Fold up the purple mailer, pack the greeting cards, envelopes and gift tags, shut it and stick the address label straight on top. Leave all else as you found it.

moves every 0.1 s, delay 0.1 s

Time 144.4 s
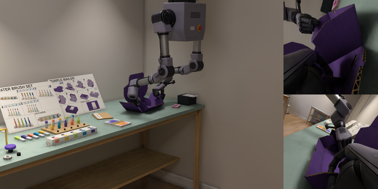C511 R533655990498595470427478435000t514539607i521552610m505545563r488542556l472540551e603584969 L483665959460579545440514422000t514465608i521451609m505454560r488457555l472460551e540584881

R497507501i498476479
R501506498499500499500
hold
hold
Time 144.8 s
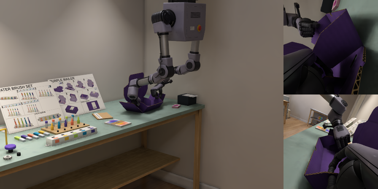C511 R531656992503594466426479436000t514539606i521552609m505545563r488543556l472541551e597584973 L483665959460579545440514422000t514465608i521451609m505454560r488457555l472460551e540584880

R498507503499497500500
R494508507499495500500t505520488i499479483
R492510508t504517491i499482486
R492511508t503516492i499484488
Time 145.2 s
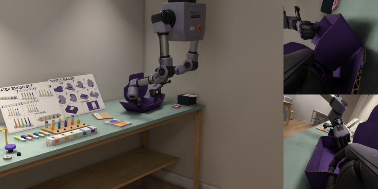C511 R529656994505594466429479433000t515539607i521552609m505545563r488543556l472541551e594584976 L483665959460579545440514422000t514464608i521451609m505454560r488457555l472460551e540584881

R492513507t502514493i499485490
R492514506500499501500t502513493i499486491
R493515505i499487492
R496513504t501512494 L502511498500501500500
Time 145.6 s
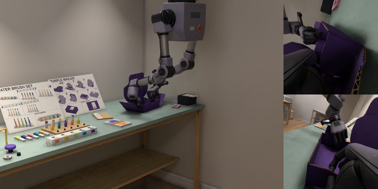C511 R524661997505594466429479433000t516539607i521552609m505545563r488543556l472541551e587583981 L483665959459579545440514422000t514464608i521451609m505454560r488457555l472460551e540584881

R499509502i499488493 L502511498501500505500
Rt501511494 L503511498503500510500
R502506501t501511495 L503510498504499512500
L503509498505499513500
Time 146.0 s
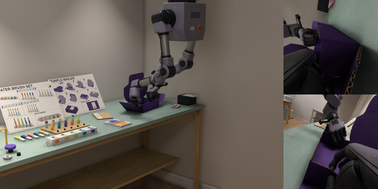C511 R523662997504594466429479433000t516539607i521552609m505545563r488543556l472541551e585582984 L482665959451573547439510421000t514465608i521451608m505454560r488457555l472460551e542583880

L503508499505499513500
L503507499504499513500
L502506499502499508500
L502506499501500503500
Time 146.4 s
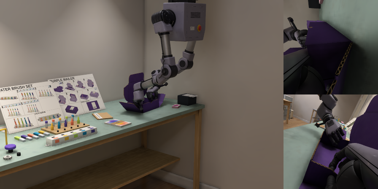C511 R523662998503594467429479433000t516539607i521552609m505545563r488543556l472541551e585582983 L482665959438560550440505420000t514465609i521451608m505455561r488457555l472460551e545583878

hold
hold
R501500500500500500500
hold
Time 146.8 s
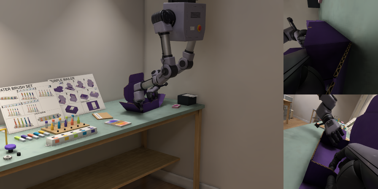C511 R523662998503594467429479433000t516539608i521552609m505545563r488543556l472541551e585582983 L482665959437559550441505420000t514465609i521451608m505455561r488457555l472460551e545583878

hold
hold
hold
R501500500500500500500
hold
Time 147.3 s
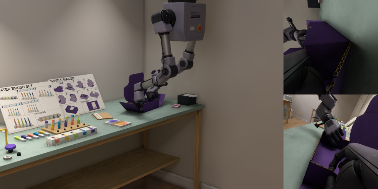C511 R523662997504594467429479433000t516538608i521552609m505545563r488543556l472541551e585582983 L483665959437559550441505420000t514465609i521451608m505455561r488457555l472460551e546583878

hold
hold
R501500500500500500500
hold
hold
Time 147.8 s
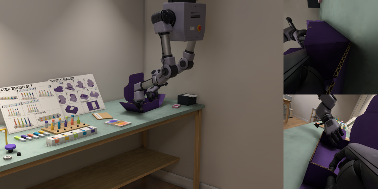C511 R523662997504594467428480433000t516538608i521551610m505545563r488543556l472541551e585582982 L483665959437560550441505420000t514465609i521451608m505455561r488457555l472460551e545583878

hold
Rt501510495i499491494
Rt501504498i500496498
Rt500499500i500499500
Ri500501500
Rt500499500
Rt500499500i500501500
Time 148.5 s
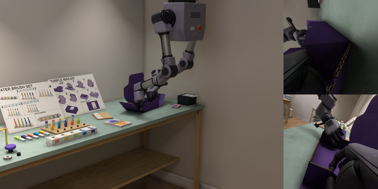C511 R523662997504594467429480433000t516537608i521553610m505545563r488543556l472541551e585582982 L483665959437559550441505420000t514465609i521451608m505455561r488457555l472460551e546583878

Rt500497500i500502500
Rt500493500i501508499m500499502r500499502l500499502
Rt500491500i501511499m500499506r500498506l501498505
Rt499490501i501512500m500498507r500497507l501497505
Rt500492501i501509501m500499507r500498506
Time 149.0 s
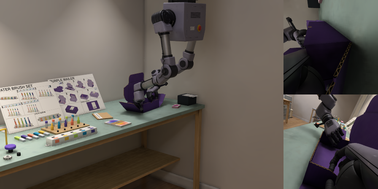C511 R523662997504594467429479433009t516529608i522562609m505544567r488541560l473539554e585582983 L483665959437560550441505420000t514465609i521451608m505455561r488457555l472460551e545583878

Rt500496500m500500505r500499504l500499504
Ri500502500
Rm500501502r500500502l500500504
Rl500501504
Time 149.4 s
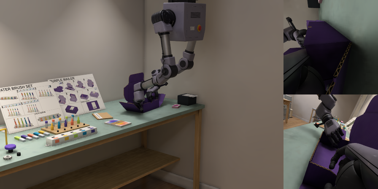C511 R523662997504594467429479433018t516523609i523569610m505543573r489540565l473537558e586582982 L483665959437560550441505420000t514465609i521451608m505455561r488457555l472460551e545583878

R501498501499499500500
R501495501
R501483501l500500499
R502470500t500499500i500501500l500500498
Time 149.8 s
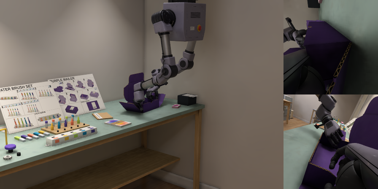C511 R523660998504594466429479433019t516523609i523569610m505544574r489540566l473538562e586582983 L483665959437560550441505420000t514465609i521451608m505455561r488457555l472460551e546583878

R511470507503505500500t500496500i501505500
R522479514507512500500t500492500i501508500
R529484517509516500500t500490504i501510504
R528484517510516501500t500489509i501510509
